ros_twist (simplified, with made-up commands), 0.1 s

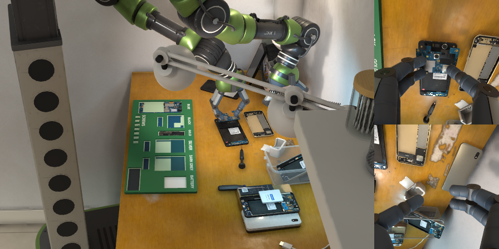R 555 -138 107, 14 -7 -99, 97 22 12, 36, tips 0 -27 130, 12 26 130, -12 26 131. L 417 -33 47, -1 -1 -100, 100 -9 -1, 32, tips 0 25 145, 12 -25 147, -12 -25 146. Base. Camera -116 -1398 1054, 23 78 -58, 96 -28 0

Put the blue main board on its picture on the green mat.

right_twist: {linear: {x: -0.009, y: 0.003, z: 0.000}, angular: {x: 0.00, y: 0.00, z: 0.00}}
right_gripper: {position: 0.037}
right_thumb: {thumb_x: 0.000, thumb_y: 0.000, thumb_z: 0.000}
right_index: {index_x: 0.000, index_y: 0.000, index_z: 0.000}
right_middle: {middle_x: 0.000, middle_y: 0.000, middle_z: 0.000}
left_twist: {linear: {x: -0.028, y: 0.009, z: 0.010}, angular: {x: 0.00, y: 0.00, z: 0.70}}
left_gripper: {position: 0.018}
left_thumb: {thumb_x: 0.000, thumb_y: 0.000, thumb_z: 0.000}
left_index: {index_x: 0.000, index_y: 0.000, index_z: 0.000}
left_middle: {middle_x: 0.000, middle_y: 0.000, middle_z: 0.000}
cmd_vel: {linear: {x: 0.000, y: 0.000}, angular: {z: 0.00}}
